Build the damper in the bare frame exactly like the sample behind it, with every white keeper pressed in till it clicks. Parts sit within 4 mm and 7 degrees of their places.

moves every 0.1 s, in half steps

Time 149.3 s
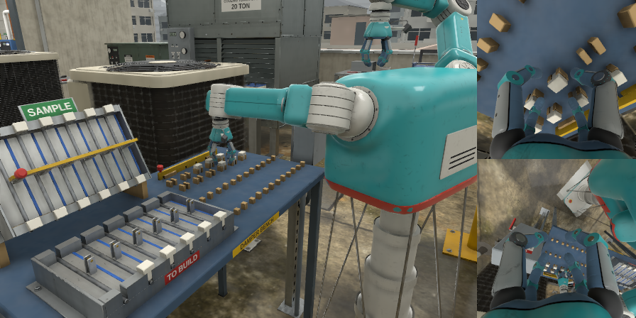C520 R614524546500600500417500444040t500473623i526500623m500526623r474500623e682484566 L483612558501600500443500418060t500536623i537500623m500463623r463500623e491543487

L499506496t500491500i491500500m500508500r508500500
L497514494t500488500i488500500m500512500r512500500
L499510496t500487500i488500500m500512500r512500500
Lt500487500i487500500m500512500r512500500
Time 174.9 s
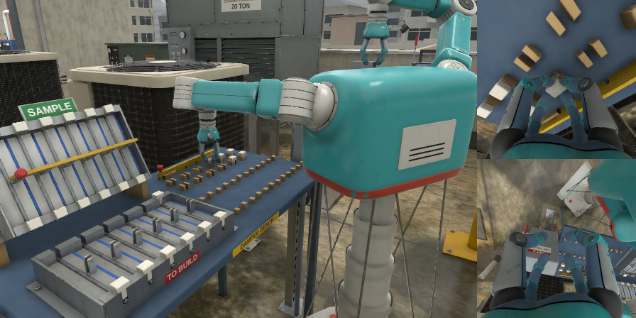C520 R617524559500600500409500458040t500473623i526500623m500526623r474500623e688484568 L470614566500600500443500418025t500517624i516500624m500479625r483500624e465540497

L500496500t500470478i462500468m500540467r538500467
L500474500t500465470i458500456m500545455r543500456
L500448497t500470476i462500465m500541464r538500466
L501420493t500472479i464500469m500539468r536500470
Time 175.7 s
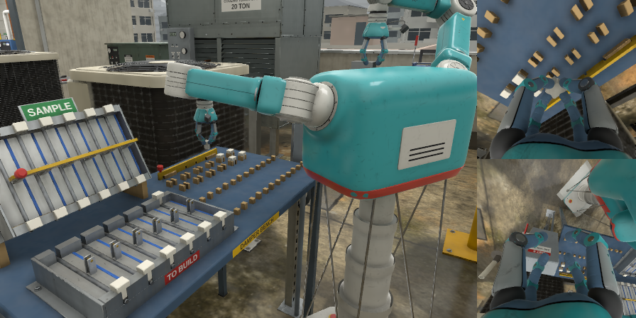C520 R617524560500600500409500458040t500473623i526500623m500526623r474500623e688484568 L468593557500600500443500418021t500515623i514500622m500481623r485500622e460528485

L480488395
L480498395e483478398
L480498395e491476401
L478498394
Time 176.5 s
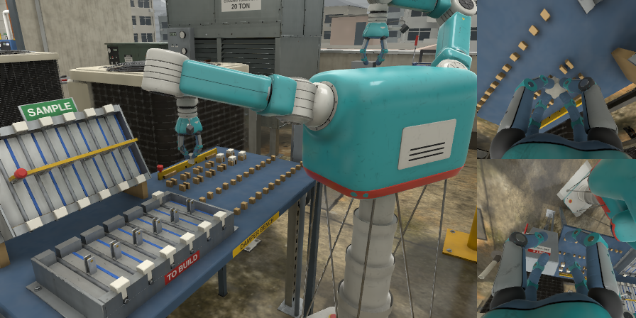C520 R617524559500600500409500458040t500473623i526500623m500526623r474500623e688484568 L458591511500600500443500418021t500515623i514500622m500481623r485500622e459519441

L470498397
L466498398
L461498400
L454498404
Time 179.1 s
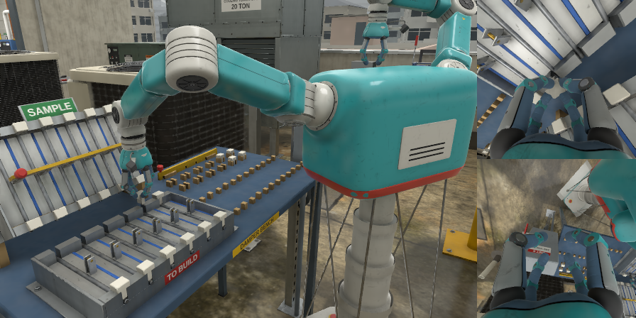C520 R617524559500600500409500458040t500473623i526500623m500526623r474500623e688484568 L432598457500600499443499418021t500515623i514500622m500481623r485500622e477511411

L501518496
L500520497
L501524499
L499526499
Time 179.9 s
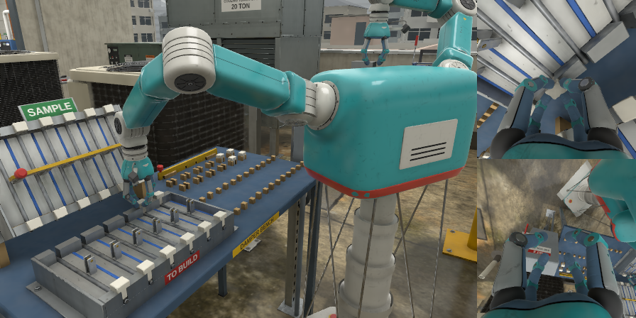C520 R618524559499600500409499458040t500473623i526500623m500526623r474500623e688484568 L432605456499600499443499418021t500515622i513500621m500481622r485500622e474512414

L499500499t500464467i457500450m500546451r544500450e500506497
L499494499r544500451e503506494
hold
hold
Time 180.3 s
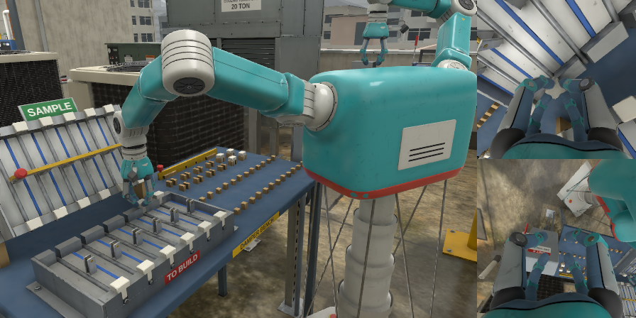C520 R617524559500600500409500458040t500473623i526500623m500526623r474500623e688484568 L432604456500600499443499418021t500515622i513500621m500481622r485500622e475512413

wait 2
Lt500479487i471500480m500530481r529500480
L499498499t500501500i499500500m500501500r501500500
Lt500502500i501500500m500499500r499500500
L499494499t500502500i502500500m500498500r498500500
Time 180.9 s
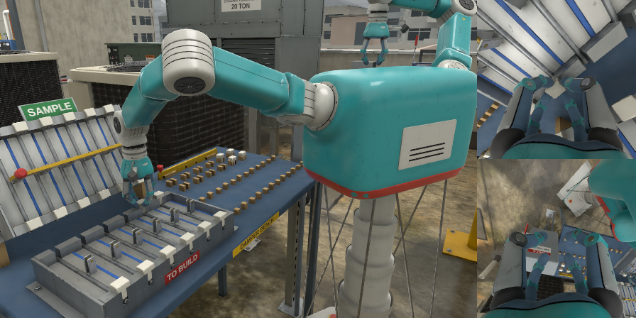C520 R618523559500600500409500458040t500473623i526500623m500526623r474500623e688484568 L432604456500600499443499418025t500517623i515500623m500479623r483500623e475512413

L500474500t500503499i502500499m500498499r498500499
L506452506t500508500i509500500m500494500r492500500
L526452534t500516501i519500500m500485500r483500501
L544464563t500516501i518500501r483500501
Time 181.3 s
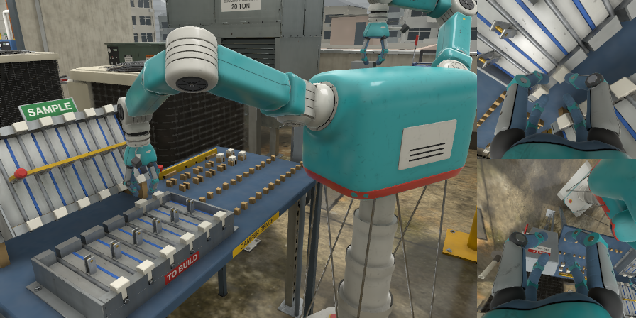C520 R618523559500600500409500458040t500473623i526500623m500526623r474500623e688484568 L435596461500600499443499418046t500529623i527500623m500469623r473500623e477511411

L554480582499500499500m500491500
L557492587i506500500
L557498590i503500500r497500500
L558498592
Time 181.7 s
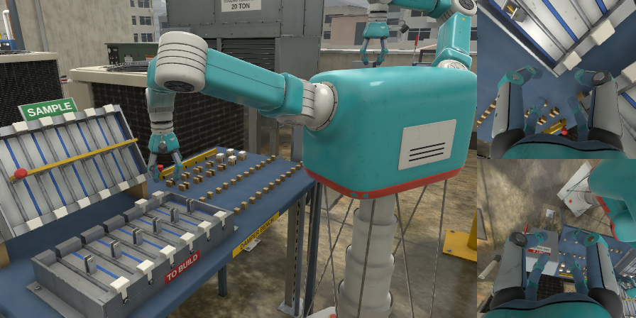C520 R617524559500600500409500458040t500473623i526500623m500526623r474500623e688484568 L447594481500600498443498418060t500537623i536500623m500464623r464500623e471512418

L557498593
L554498593
L551498593
L550498595
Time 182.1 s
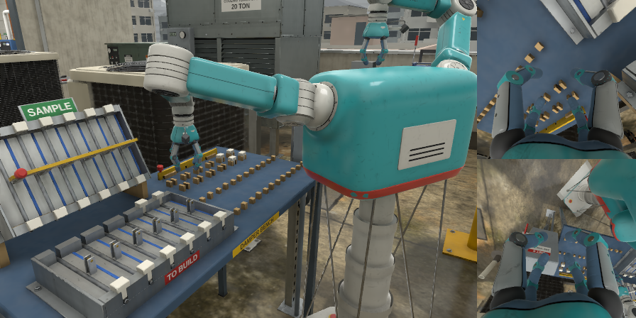C520 R617524559500600500409500458040t500473623i526500623m500526623r474500623e688484568 L459595502500600498443499418060t500537623i536500623m500464623r464500623e463517432

L550498595503500500500e471516589
L548498596e476514592
L547496597
L547498595
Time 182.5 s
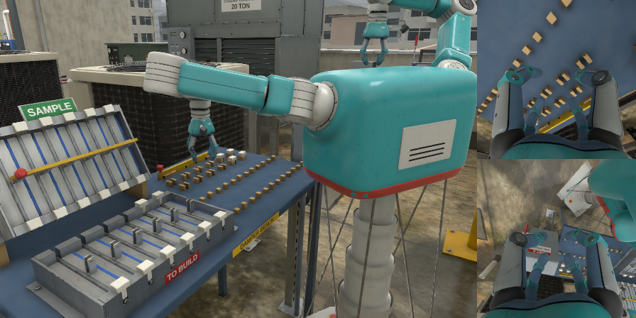C520 R617524559500600500409500458040t500473623i526500623m500526623r474500623e688484568 L469595523500600499443499418060t500537623i536500623m500464623r464500623e457521452

L546496596
L546496596
L547498595
L548498596
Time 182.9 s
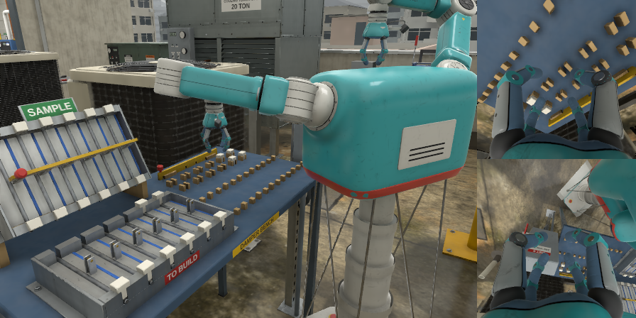C520 R617524559500600500409500458040t500473623i526500623m500526623r474500623e688484568 L479595545500600499443499418060t500537623i536500623m500464623r464500623e458526475

L547498597
L546498596e537506596
L546504593e544510595
L543518588
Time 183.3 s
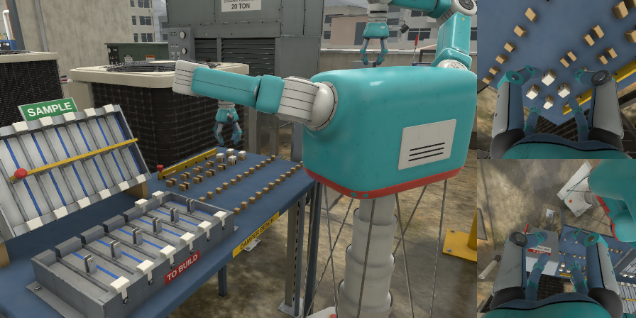C520 R617524559500600500409500458040t500473623i526500623m500526623r474500623e688484568 L490596566500600499443499418060t500537623i536500623m500464623r464500623e466528497

L529550559
L514574528503500500500
L504568507
L501546501
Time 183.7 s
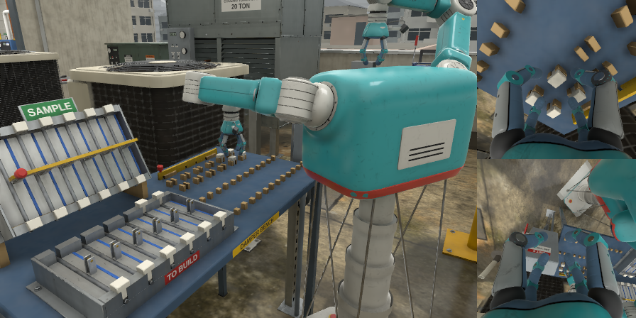C520 R617524559500600500409500458040t500473623i526500623m500526623r474500623e688484568 L492610573500600500443500418060t500537623i536500623m500464623r464500623e471537506

L501522499
hold
hold
hold
hold
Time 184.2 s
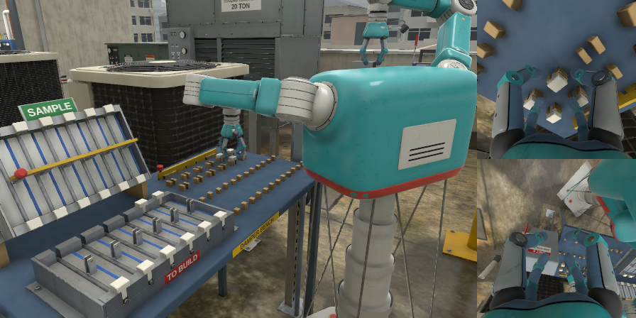C520 R617524559500600500409500458040t500473623i526500623m500526623r474500623e688484568 L492612573500600500443500418060t500537623i536500623m500464623r464500623e471538506

hold
hold
L500496497
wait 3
L500506497t500492500i492500500m500508500r508500500
L499514496t500488500i488500500m500512500r512500500
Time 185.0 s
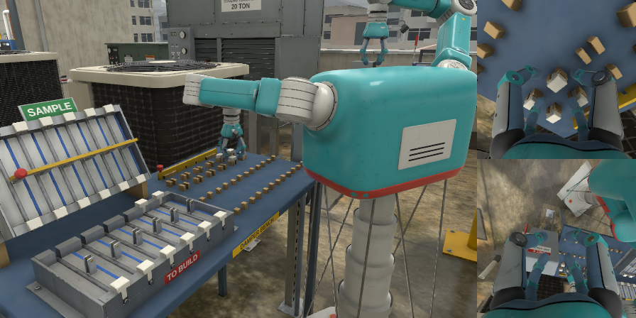C520 R617524559500600500409500458040t500473623i526500623m500526623r474500623e688484568 L492612572500600500443500418059t500536623i536500623m500464623r464500623e471539506

L499512496t500488500i488500500m500512500r512500500
Lt500488500i488500500m500512500r512500500
Lt500488500i488500500m500512500r512500500
Li488500500m500512500r512500500
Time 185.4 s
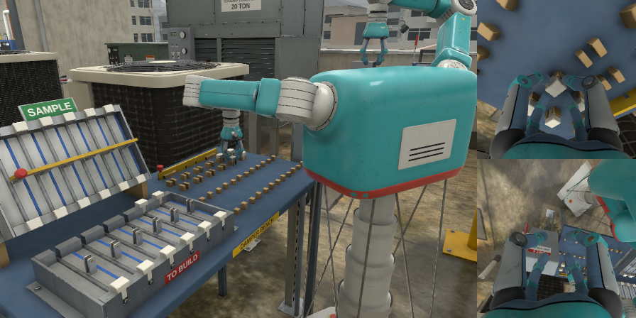C520 R617524559500600500409500458040t500473623i526500623m500526623r474500623e688484568 L492614572500600500443500418027t500519623i521500623m500479624r479500624e471540506

Lt500490495i485500493m500515493r515500493
Lt500476483i469500476m500534474r531500475
Lt500466469i459500455m500544452r541500455
L500494497t500465468i459500454m500545450r541500454
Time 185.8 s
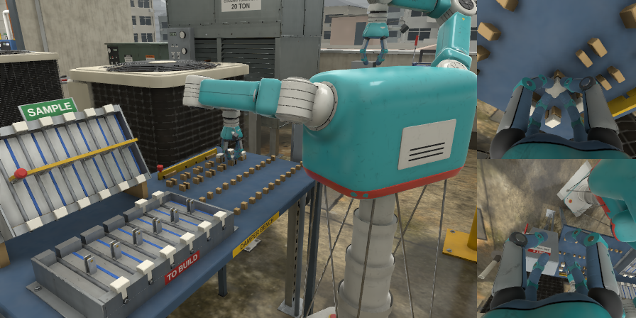C520 R617524559500600500409500458040t500473623i526500623m500526623r474500623e688484568 L492614572500600500443500418021t500516622i515500621m500482622r486500621e471540506

L500472497i459500455m500544451r540500456
L500446497t500466470i460500457r540500457
L499420493
L494406483
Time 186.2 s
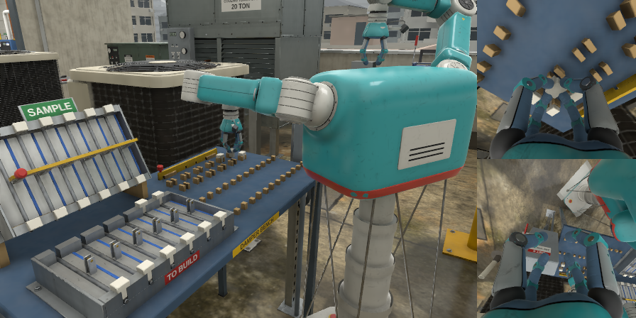C520 R617524560500600500409500458040t500473623i526500623m500526623r474500623e688484568 L492604571500600500443500418021t500516622i514500621m500482622r486500621e470534504

L480418455
L467444425
L457470407
L454490401
